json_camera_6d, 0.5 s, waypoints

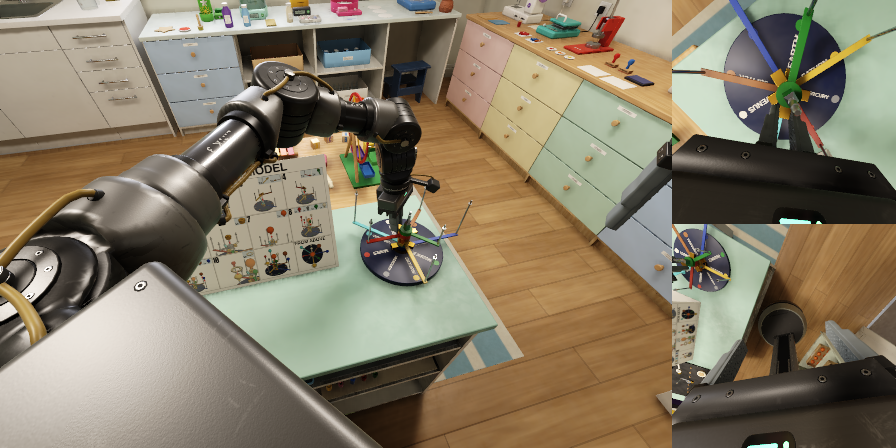R 327 18 269, 0 67 74, 81 44 -39, 110. L 159 0 786, 15 72 67, -51 64 -57, 15. Base. Head 36 48. Camera 683, 0 -67 -74
{"right": {"position": [0.327, 0.018, 0.269], "rotation": [0.588, -0.602, 0.540, 0.809, 0.438, -0.393], "gripper": 0.110}, "left": {"position": [0.159, 0.000, 0.786], "rotation": [0.847, 0.256, -0.466, -0.509, 0.641, -0.575], "gripper": 0.015}, "base": [0.000, 0.000, 0.000], "head": [0.629, 0.839]}

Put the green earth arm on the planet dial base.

{"right": {"position": [0.327, 0.018, 0.269], "rotation": [0.588, -0.602, 0.540, 0.809, 0.438, -0.393], "gripper": 0.110}, "left": {"position": [0.159, 0.001, 0.787], "rotation": [0.847, 0.255, -0.466, -0.509, 0.642, -0.573], "gripper": 0.027}, "base": [0.000, 0.000, -0.001], "head": [0.628, 0.838]}
